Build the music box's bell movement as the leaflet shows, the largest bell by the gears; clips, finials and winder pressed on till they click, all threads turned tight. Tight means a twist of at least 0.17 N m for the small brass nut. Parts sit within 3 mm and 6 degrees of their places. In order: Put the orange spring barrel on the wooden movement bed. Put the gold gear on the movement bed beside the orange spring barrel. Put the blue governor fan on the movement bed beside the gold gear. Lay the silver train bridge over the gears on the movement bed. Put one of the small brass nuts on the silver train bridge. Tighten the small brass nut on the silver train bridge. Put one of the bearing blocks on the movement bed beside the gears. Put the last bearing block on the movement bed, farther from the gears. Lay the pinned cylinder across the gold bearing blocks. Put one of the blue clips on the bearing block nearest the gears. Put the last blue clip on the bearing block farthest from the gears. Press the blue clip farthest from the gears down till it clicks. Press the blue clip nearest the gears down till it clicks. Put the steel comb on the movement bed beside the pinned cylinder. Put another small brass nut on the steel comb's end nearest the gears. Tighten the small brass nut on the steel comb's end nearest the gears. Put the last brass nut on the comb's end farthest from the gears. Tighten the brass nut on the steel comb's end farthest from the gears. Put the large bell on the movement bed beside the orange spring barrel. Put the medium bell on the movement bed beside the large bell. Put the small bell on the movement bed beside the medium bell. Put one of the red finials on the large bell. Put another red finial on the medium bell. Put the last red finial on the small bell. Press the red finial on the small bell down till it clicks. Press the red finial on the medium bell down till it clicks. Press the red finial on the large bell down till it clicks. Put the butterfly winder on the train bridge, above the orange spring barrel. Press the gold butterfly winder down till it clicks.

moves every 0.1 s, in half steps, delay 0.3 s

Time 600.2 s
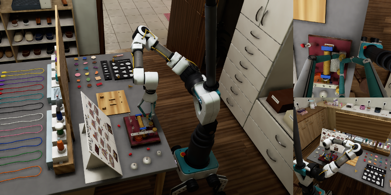C542 R519785525500600500599500489017t500482697i497507691m484510699e504694611

R501508502501366502500i525511510e486536508
R500510504501386502500i526512510
R499510503501428502500i527512510
Ri528513509
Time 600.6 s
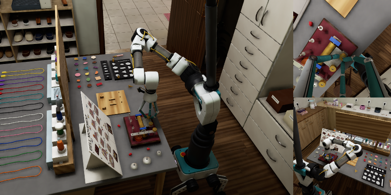C542 R519785525500600499586501550017t500483697i502509693m485512699e502699612

R497512503i529513510
Ri531513510
hold
Rt500497502i524504509m499498501
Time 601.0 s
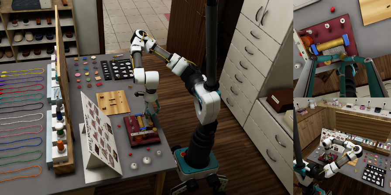C542 R519785525500600499552501586018t500483697i504510694m485512699e501702612

Rt500500502i510498506m501496501
R497514503500498500500i507497505m502496501
Rt500504500i507498504m504497500
Rt500502500i508498504m503498499
Rt500507498i502495502m509495496
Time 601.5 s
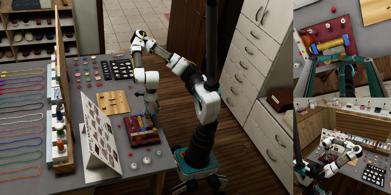C542 R519784525500600499551501586020t500482699i506510695m484511699e501702612

hold
Rt500507498m509495497
hold
hold
